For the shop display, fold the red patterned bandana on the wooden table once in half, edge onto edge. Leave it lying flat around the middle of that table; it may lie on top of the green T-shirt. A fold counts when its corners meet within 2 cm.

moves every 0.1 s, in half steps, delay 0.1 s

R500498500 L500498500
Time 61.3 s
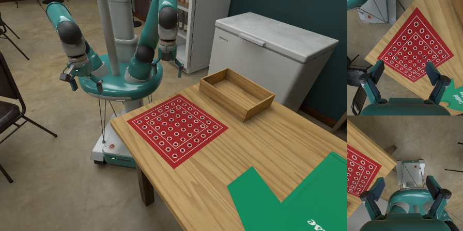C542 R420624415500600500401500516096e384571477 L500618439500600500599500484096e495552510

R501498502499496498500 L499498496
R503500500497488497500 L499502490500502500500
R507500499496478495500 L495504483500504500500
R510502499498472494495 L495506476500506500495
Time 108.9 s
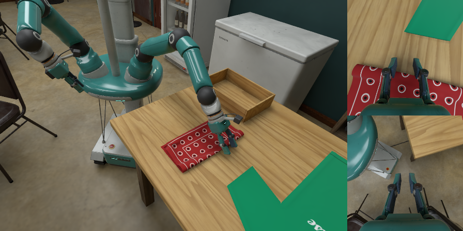C542 R408626425541590516536500407020e361564483 L564662375546577455431500428040e513588462

L505478506505500503500
L510462515511500509500
L520456533514500517500
L532462552517500520500
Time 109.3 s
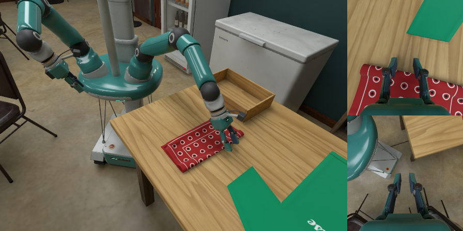C542 R408626425541590516536500407020e361564483 L567656379541582460431500428040e513587464

L539482566520500520500
L543504571521500521500
L537526561517500517500
L527540543512500514500
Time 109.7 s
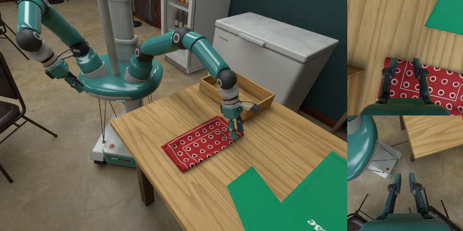C542 R408626425541590516536500407020e361564483 L575656392529592472431500428040e519589467

L514542525507500508500
L508534512
L501520504
L498502501
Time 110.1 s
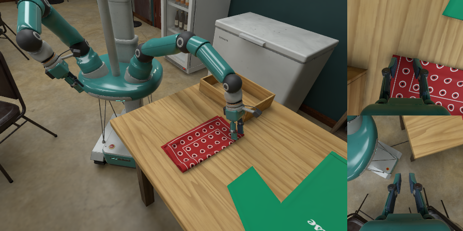C542 R408626425541590516536500407020e361564483 L577664395526593475431500428040e521593467

L493480495500504500500
L482464489500506500500
L463456476499508498500
L444458464499508498500
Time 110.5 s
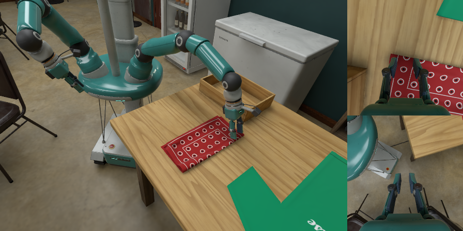C542 R408626425541590516536500407020e361564483 L573658393525593474428500431040e519590467

L429462453500508500500
L421468447500508500500
L416476443500506500500
L416482443500506500500
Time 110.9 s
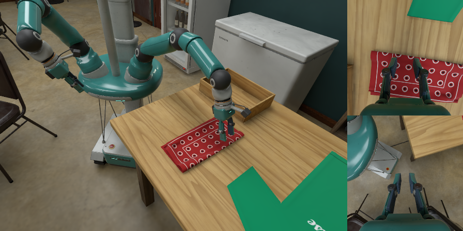C542 R408626425541590516536500407020e361564483 L557652382524593472424500435040e512588462

L416486443500508500500
L415490442499508498500
L413494443499508498500
L416500443498508501500
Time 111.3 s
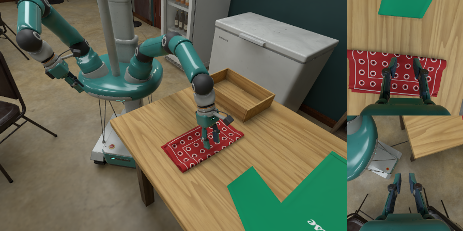C542 R408626425541590516536500407020e361564483 L539650369523593471421501439040e503590454

L423506448498506501500
L431514454500506500500
L448522465
L467526478
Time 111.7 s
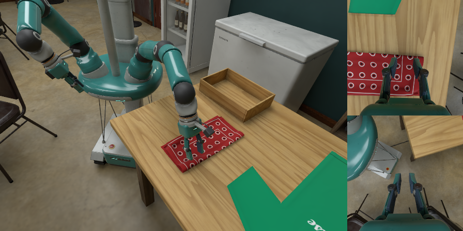C542 R407626425541590516536500407020e361564483 L524653359522593470418500442040e495598447

L486516491497502500500
hold
hold
hold
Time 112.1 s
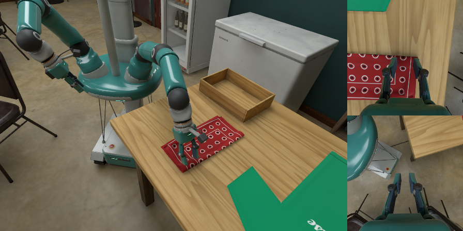C542 R408626425541590516536500407020e361564483 L522655358522593469418500443040e495598446

L500512500
L498524501
L498530501
L500526503
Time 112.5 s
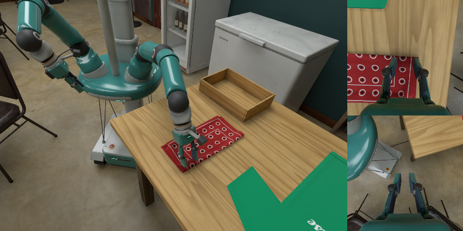C542 R408626425541590516536500407020e361564483 L522660358522593469418500443040e495599446

L498522501
L498516501
L498508501
L500498503
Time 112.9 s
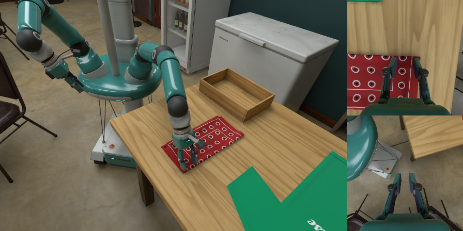C542 R408626425541590516536500407020e361564483 L522664358522593469418500443040e496600446

L502478509497496497500
L505460517492492494500
L513448539488490489500
L523450562487490488500
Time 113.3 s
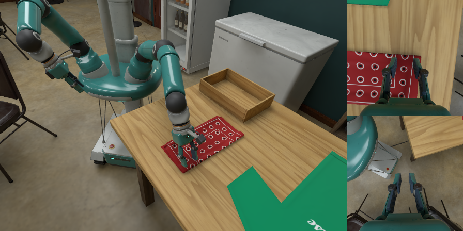C542 R408626424541590516536500407020e361564483 L523658362527590466421501439040e497590451

L530462583484488488500
L535478594484488488500
L534498600487488488500
L532514597487488488500
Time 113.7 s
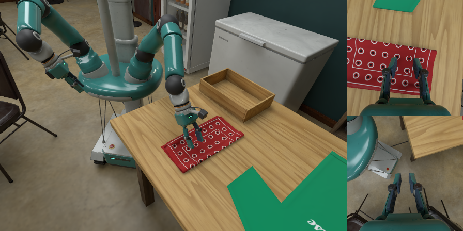C542 R408626425541590516536500407020e361564483 L530653380539582458426500433040e501572469

L527528583488488489500
L520536562491492492500
L512538538
L507534518
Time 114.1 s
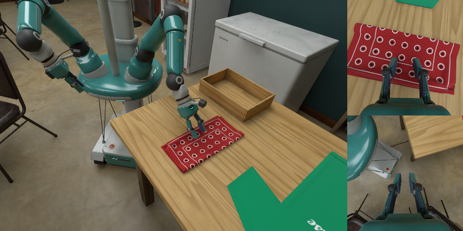C542 R408626425541590516536500407020e361564483 L534660394546577455430500429040e504569475

L502524506500498500500
L501514504
L501506502
L501504502
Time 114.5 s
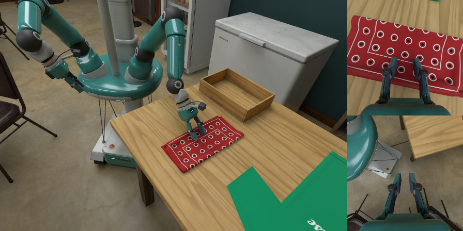C542 R408626425541590516536500407020e361564483 L535664395546577455431500428040e504570474

hold
hold
hold
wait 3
L506504495
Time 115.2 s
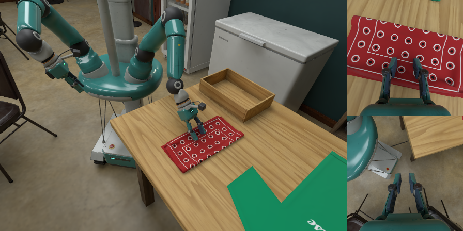C542 R408626425541590516536500407020e361564483 L535664395546576455430500428040e504570474

L515506490
L521506484500498500500
L525506480
L531506475501498502500
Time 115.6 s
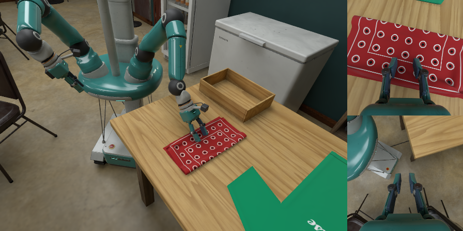C542 R407626425541590516536500407020e361564483 L538664392547576455431500427040e505572472

L537506473501498502500
L539506471
L540504473500498500500
L540504470500496500500
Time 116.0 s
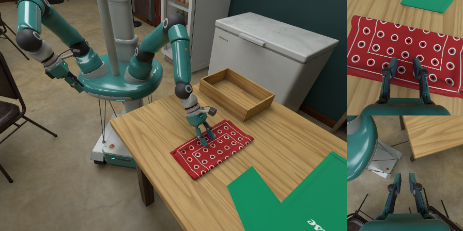C542 R407626425541590516536500407020e361564483 L546664386548576456432500426040e507577468

L540506470
L540506473500498500500
L541504474500498500500
L540504473
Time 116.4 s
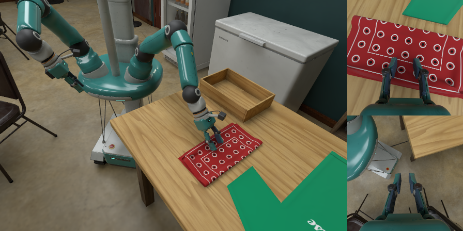C542 R407626425541590516536500407020e361564483 L554664381549576457434500425040e509582465

L540506473500498500500
L536504477500496500500
L531504481
L525504483
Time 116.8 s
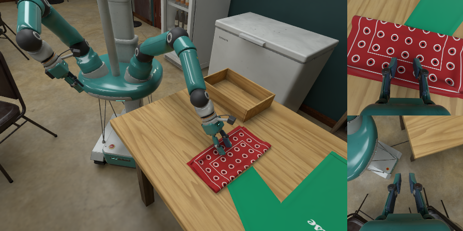C542 R408626425541590516536500407020e361564483 L561664376550576458435500424040e511588461

L521504487
hold
hold
hold
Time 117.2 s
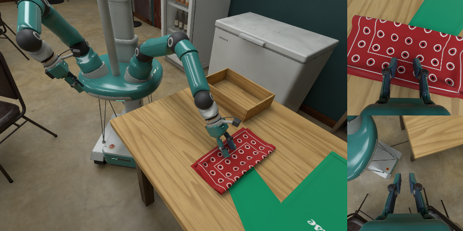C542 R407626425541590516536500407020e361564483 L564664374550576458435500424040e511591460

hold
L508504503
L515504508
L523504514500502500500
L526504517500504500500
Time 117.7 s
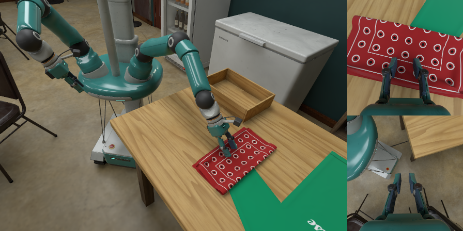C542 R407626425541590516536500407020e361564483 L566664375550576458435500424040e513591461

L531504521500504500500
L537504524499504498500
L538504522499504498500
L538504522499504498500
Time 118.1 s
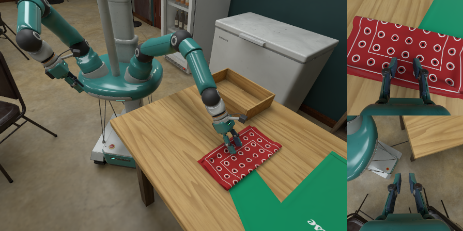C542 R407626425541590516536500407020e361564483 L573664379549575455433500426040e516590464

L536504519500504500500
L531504518500504500500
L525504513
L521504511
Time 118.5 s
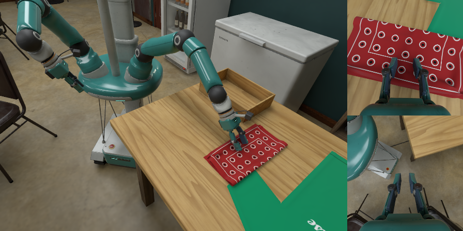C542 R408626425541590516536500407020e361564483 L579664383548574454431500428040e519590466

hold
L505504503500500500500
hold
hold
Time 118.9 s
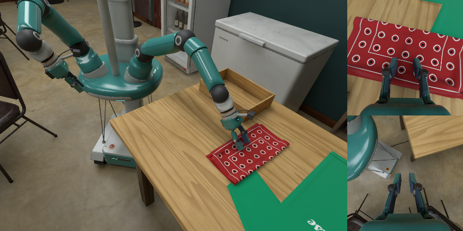C542 R407626425541590516536500407020e361564483 L581664383548574453431500428040e519591467

L509504498499500498500
L515504492497498497500
L524504487495498494500
L528506483493498492500
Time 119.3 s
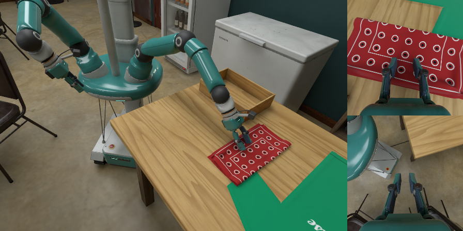C542 R407626425541590516536500407020e361564483 L583664382551571452431500427040e520593466

L531506481491496492500
L530506479491496492500
L524506482493498492500
L519504486496498495500
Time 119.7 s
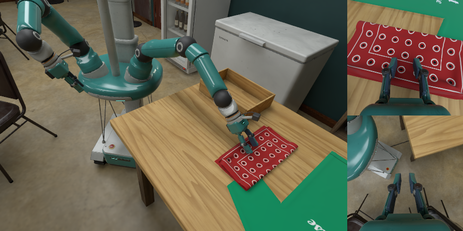C542 R407626425541590516536500407020e361564483 L589664378556565449433500426040e521598463

L512504492
hold
hold
hold
L506504495497500497500
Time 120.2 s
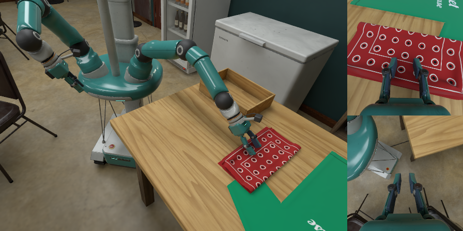C542 R407626425541590516536500407020e361564483 L590664377557564449433500426040e521600463

L511504488496500495500
L515504481495502494500
L519506476493502495500
L522504470492500494500
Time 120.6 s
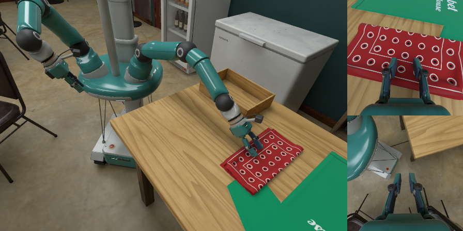C542 R407626425541590516536500407020e361564483 L593664374559560447433500426040e522604461

L525506468492500491500
L523506469492500491500
L520504472492502491500
L517504477493502492500
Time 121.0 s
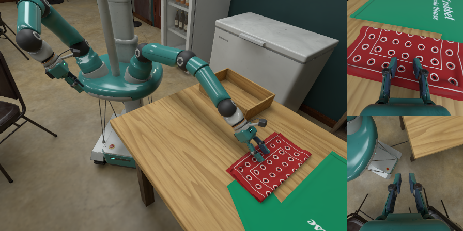C542 R407626425541590516536500407020e361564483 L597664368563554443433500426040e522614457

L514504483495500497500
L508504491
L503504497499500498500
hold
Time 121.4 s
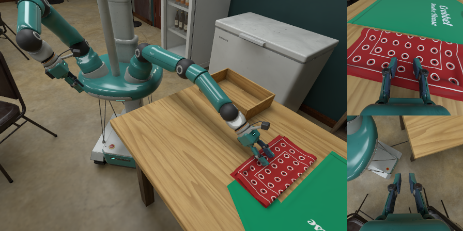C542 R407626425541590516536500407020e361564483 L600664365564550442433500426040e521620456

hold
hold
R500498500500500500503 L500486503503500503500
R501498502500500500513 L498464504504500505500
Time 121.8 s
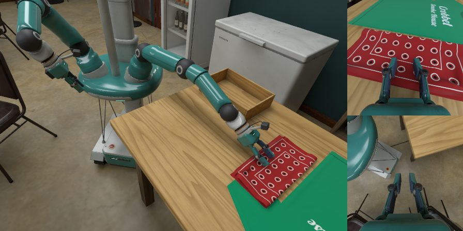C542 R407626425541590516536500407020e361564483 L600664365564550441432500426040e521619456

L492436509507500508500
R500496503500500500531 L483422517512500514516
L471414528517502520500
R500498500500500500528 L459416536521502524535
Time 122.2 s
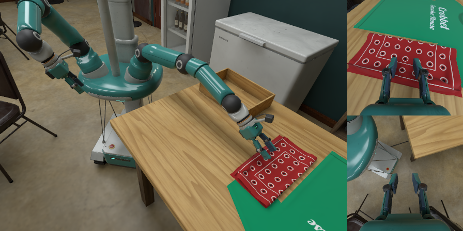C542 R408626425541590516536500407050e361564483 L597651367560558445432500426042e520609457

L446422545525502526500
R500498500500500500527 L434428549525502526533
L426438552523502523500
R500498503500500500511 L420446554520502520513
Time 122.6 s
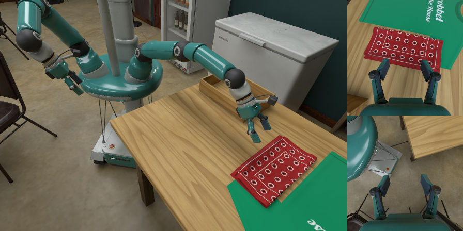C542 R408626424541590516536500407085e361565483 L586636376547576455431500427089e516593462

L413456555516500518500
R500498503500500500506 L411462554513500515500
R500498500 L415470548511500509500
L423476543507500505500
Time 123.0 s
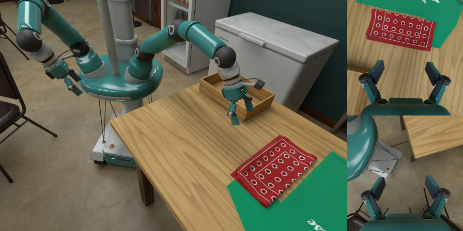C542 R408626425541590516536500407095e361565483 L567627387538585463430500428096e510575473

L435482535504500505500
L451488526
L473494515
hold
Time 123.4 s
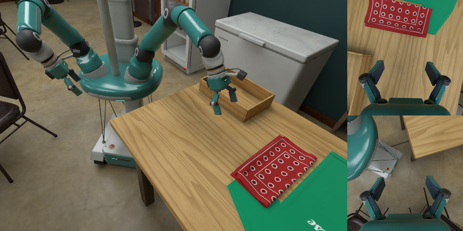C542 R408626425541590516536500407095e361565483 L555624393536586465430500428096e506567480

hold
hold
hold
hold
R500496503
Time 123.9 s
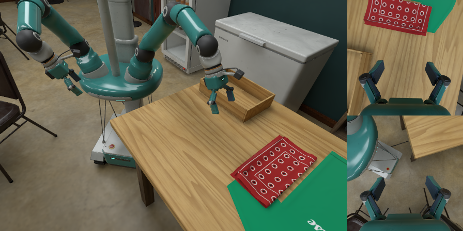C542 R408626425541590516536500407095e361565483 L554624393536587465430500428096e506567480

hold
hold
hold
hold
hold
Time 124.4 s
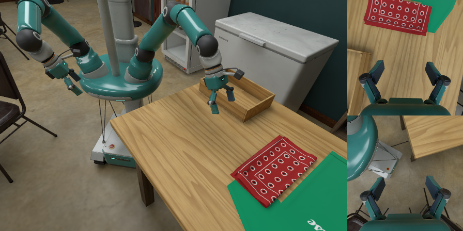C542 R408626425541590516536500407095e361564483 L554624393536587465430500428096e506567480

hold
hold
hold
hold
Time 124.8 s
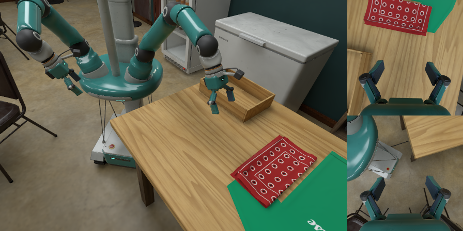C542 R408626425541590516536500407095e361564483 L554624393536587465430500428096e506567480

done
